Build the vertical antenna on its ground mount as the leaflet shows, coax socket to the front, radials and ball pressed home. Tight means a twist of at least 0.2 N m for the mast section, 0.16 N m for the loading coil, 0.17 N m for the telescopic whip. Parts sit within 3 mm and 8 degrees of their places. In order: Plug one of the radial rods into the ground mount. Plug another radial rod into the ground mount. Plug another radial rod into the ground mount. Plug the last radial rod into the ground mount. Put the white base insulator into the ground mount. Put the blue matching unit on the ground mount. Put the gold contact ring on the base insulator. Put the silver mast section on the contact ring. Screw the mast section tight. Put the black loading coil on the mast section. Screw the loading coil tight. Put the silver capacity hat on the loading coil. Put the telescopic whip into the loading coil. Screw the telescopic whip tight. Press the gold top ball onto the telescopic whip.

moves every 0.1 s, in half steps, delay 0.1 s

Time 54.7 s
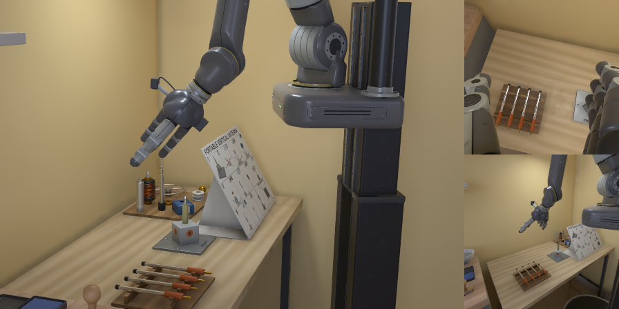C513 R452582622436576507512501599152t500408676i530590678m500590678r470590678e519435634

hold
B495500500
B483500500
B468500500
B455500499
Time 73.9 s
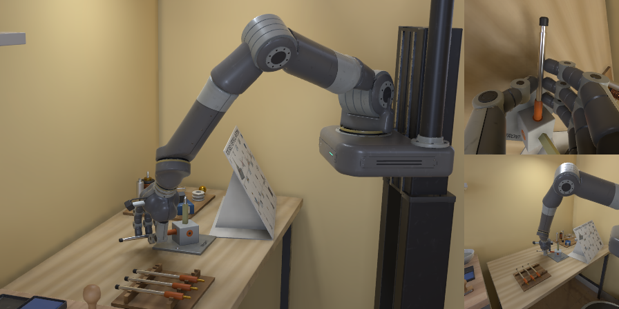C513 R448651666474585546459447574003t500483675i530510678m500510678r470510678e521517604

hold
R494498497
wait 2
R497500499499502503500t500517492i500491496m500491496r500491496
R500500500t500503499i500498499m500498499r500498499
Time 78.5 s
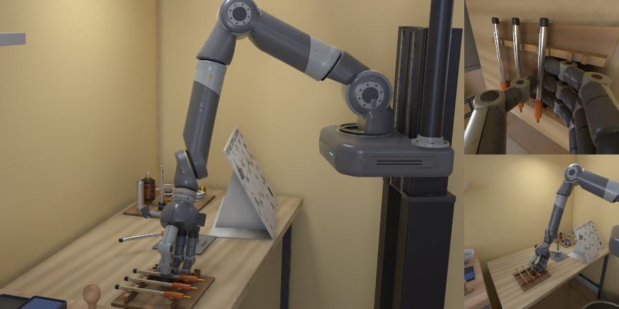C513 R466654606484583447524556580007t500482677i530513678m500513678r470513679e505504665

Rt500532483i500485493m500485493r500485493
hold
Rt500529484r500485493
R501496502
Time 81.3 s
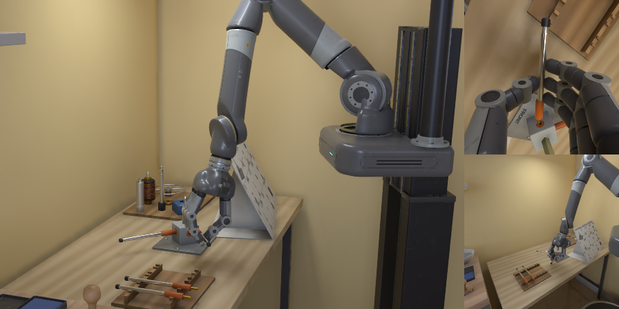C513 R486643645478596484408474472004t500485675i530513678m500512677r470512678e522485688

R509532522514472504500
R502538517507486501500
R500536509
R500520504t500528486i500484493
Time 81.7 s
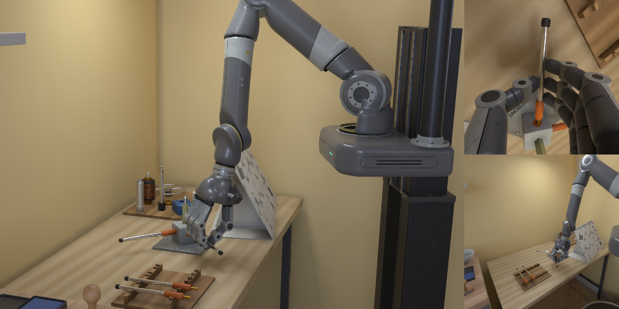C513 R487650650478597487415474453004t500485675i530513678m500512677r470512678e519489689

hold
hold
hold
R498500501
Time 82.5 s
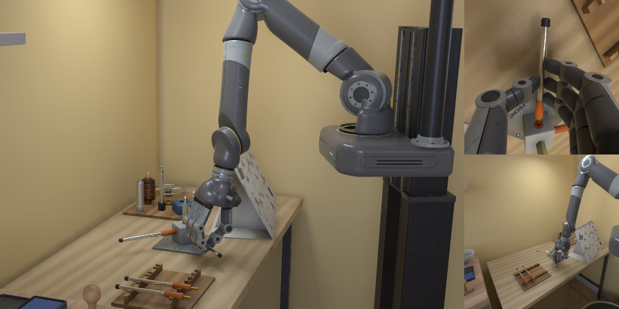C513 R486651651478597487415474454004t500485676i530513678m500512677r470512678e518491690

R496500509
R496498509
R495498512
R495500512
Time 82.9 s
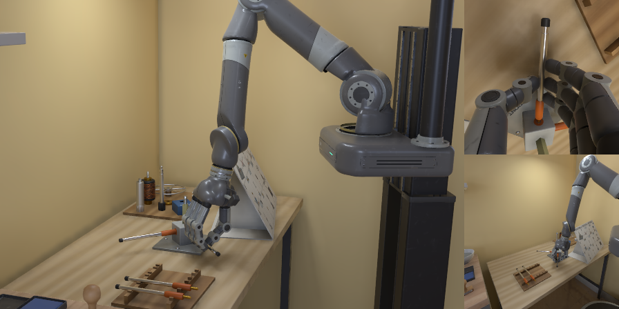C513 R485651653478597487415474454004t500485676i530512678m500512678r470512678e518491691

R494500510
R494500510
R494500510
R496500509
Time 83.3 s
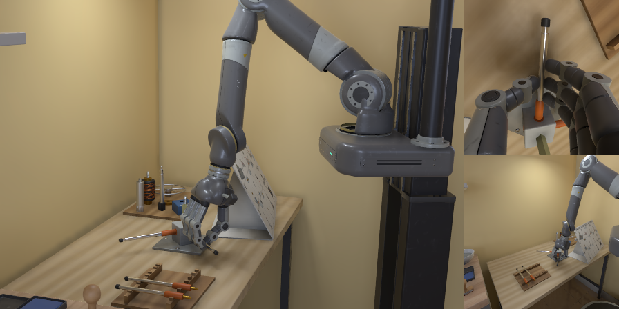C513 R484651655478597487415474454004t500485676i530513678m500512678r470512678e518491691

R493498513
R491498518
R491500521
R488500524
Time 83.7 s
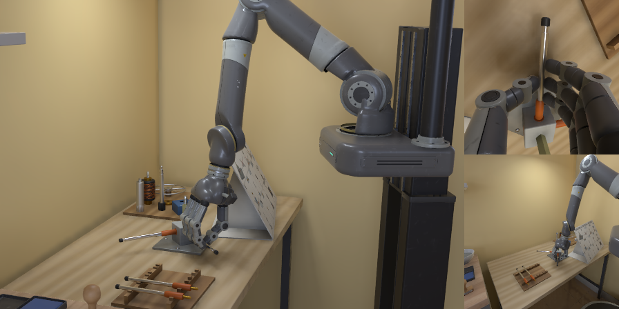C513 R484651655478597486415475453004t500485676i530513678m500512678r470513678e519491691

R487500527t500529484i500485493
R500500500501502502500 B500500500
R500500500
hold
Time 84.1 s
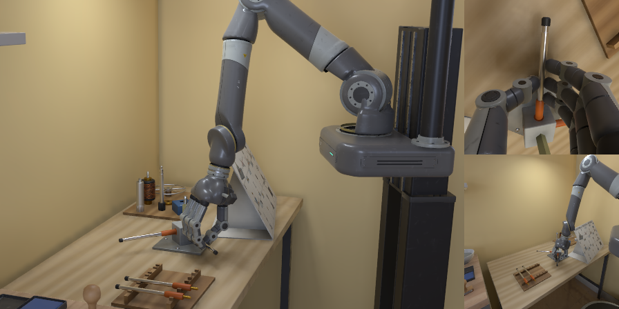C513 R484651656478597486415474454003t500486675i530513678m500513678r470513678e519491692

hold
hold
hold
R501500497503502501500
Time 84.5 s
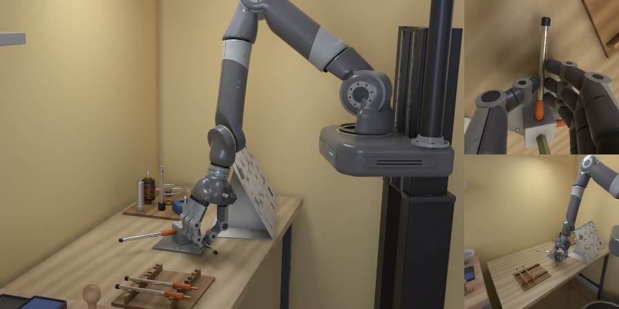C513 R484651656478597487415474454003t500486675i530513678m500513678r470513678e519491692

R503500494
R503500494500500500500
hold
hold
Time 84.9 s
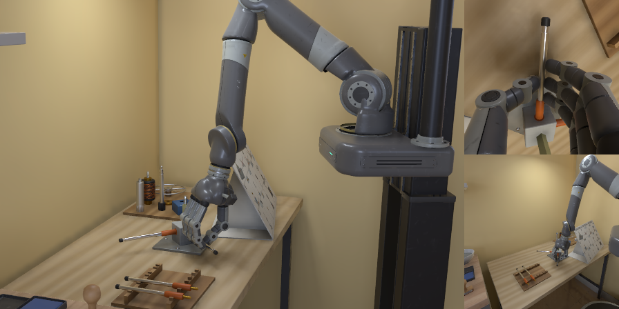C513 R484651655477597488415474454003t500486675i530513678m500513678r470513678e518491691

R503500496t500515493i500492497m500492497r500492497
R501500497500502500500t500501500i500499500m500499500r500499500
Rt500498500i500501500m500501500r500501500
R501500497t500497500i500503500m500503500r500502500
Rt500497500i500504500m500504500r500504500
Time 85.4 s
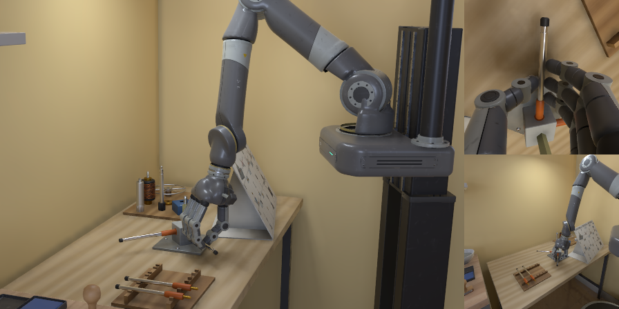C513 R484651655477597488415474455007t500483676i530514678m500514678r470515678e518491691

Rt500495500i500506500m500505500r500505500
Rt500495500i500504500
Rm500503500
R500496500t500498500i500501500
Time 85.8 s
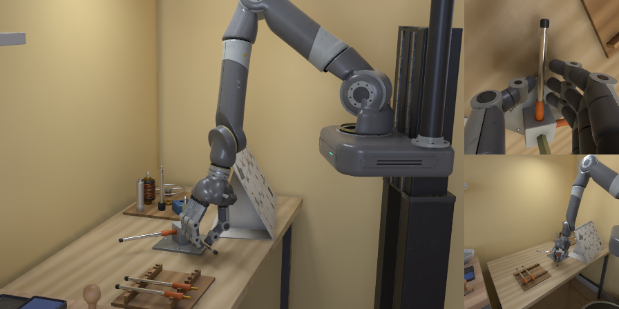C513 R484651655477597488415474455017t500479676i530519678m500519678r470519678e518491691

R503480501499502498500
R504464498497506499500
R501460484491520496500
R494466472483536493500
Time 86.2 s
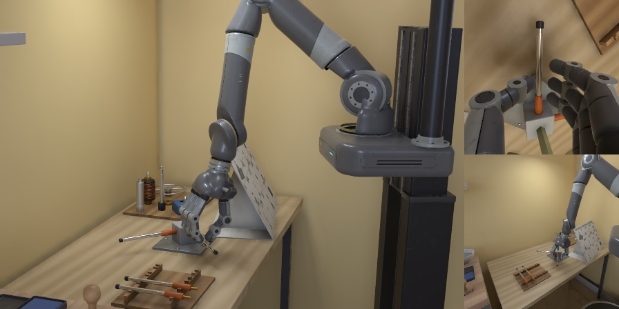C513 R484645655478597487413474459019t500478676i530520678m500520678r470520678e521486688

R483478455477556490500
R478486441469570485500
R474490430465578480500
R471492427466580477500
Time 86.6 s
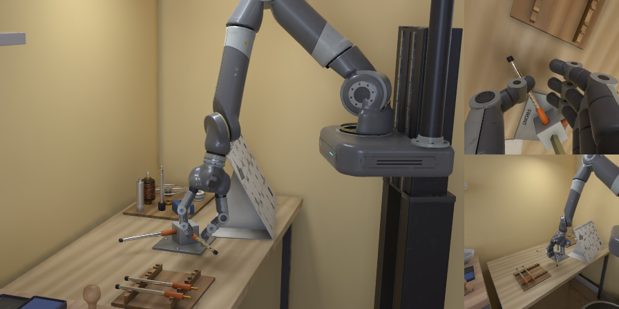C513 R481641643479595478402480508019t500478676i530520678m500520678r470520678e523483685

R473492428466578475500
R474492430465578473500e485500438
R474492434468572474500
R475492441473564474500
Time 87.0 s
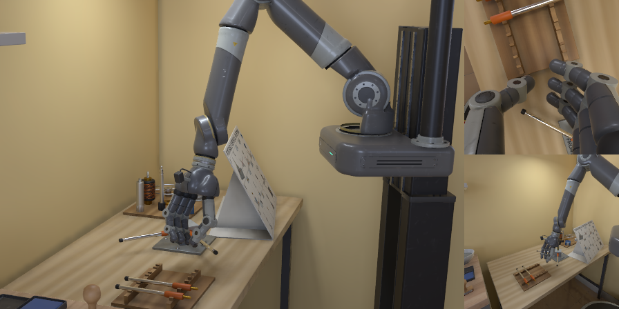C513 R475639625481592464429512569019t500478676i530520678m500520678r470520678e519484671

R477492444472562472500
R476492442472564469500
R476494442473564467500
R476494438472564465500
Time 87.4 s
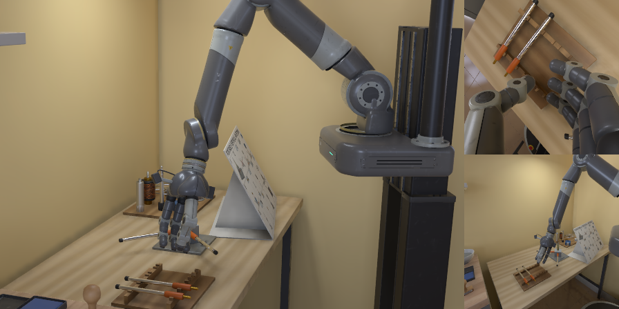C513 R470637612483587455476541588019t500478676i530520678m500520678r470520678e517486661

R477496440473562467500
R480506449478550471500
R484518461484534479500
R490528472492518489500
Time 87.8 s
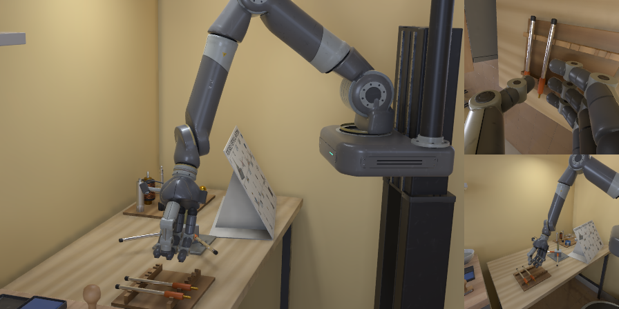C513 R466638601484584447517555582019t500478676i530520678m500520678r470520678e514490656

R495530482497508495500
R497520495
R500506500
hold
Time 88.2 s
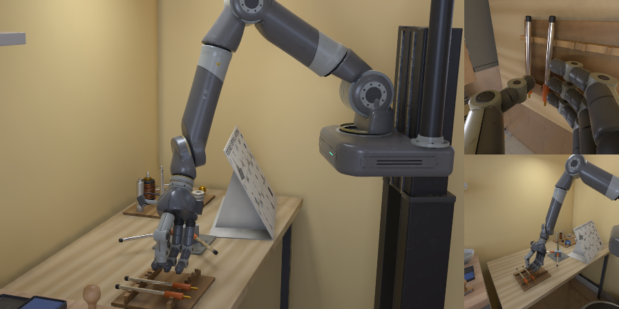C513 R465643597484583447525556579019t500478676i530520678m500520678r470520678e510495654

hold
R498516496
R495534491
R494536489
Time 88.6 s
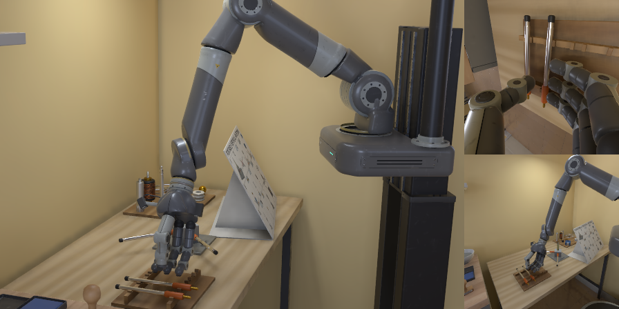C513 R464647596484583447524556579019t500478676i530520678m500520678r470520678e508499654

R497530490t500505500i500496500m500496500r500495500
R501526493i500495500m500495500r500494500
R497522495499500503500t500505500m500495500
R498514496t500505500i500495500m500495500r500494500
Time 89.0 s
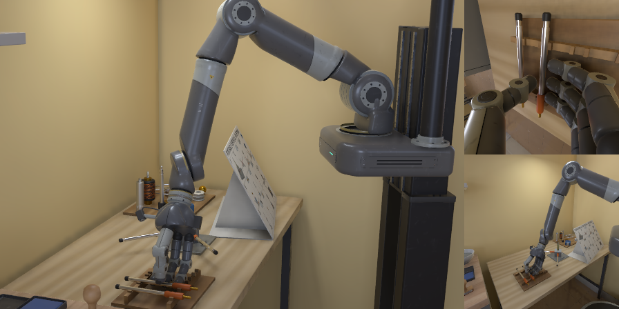C513 R464653595484583446524556579011t500482676i530516678m500516678r470515679e505504653

R499504498500500500500t500505500i500495500m500495500r500494500
Rt500500499i500495500m500495500r500499499
Ri500499500m500495500
Rt500508497i500497499m500497499r500494498
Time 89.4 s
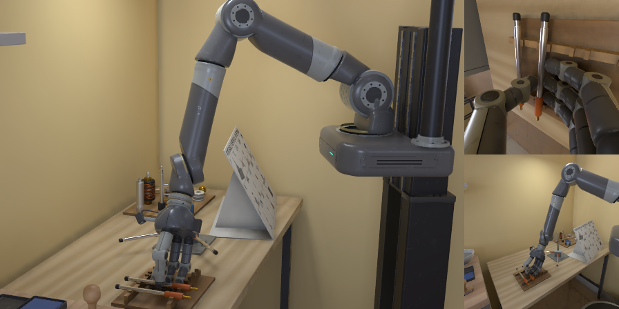C513 R464654595484583446524556579007t500481676i530512679m500512679r470514679e505505653

Rt500520492i500492496m500493496r500488496
Rt500530486i500487494m500487494r500483494
Rt500531484i500485493m500485492r500482492
R500498500m500485493
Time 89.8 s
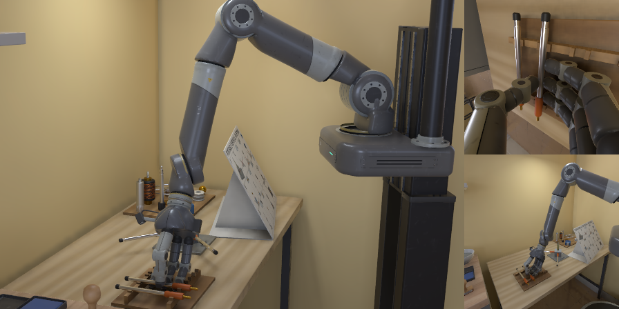C513 R464653594484583446524556579004t500485675i530512678m500512678r470513679e505505653

R503482501t500529485
R505462502501496502500
R521458509511484508500i500484493
R542466519521470514500
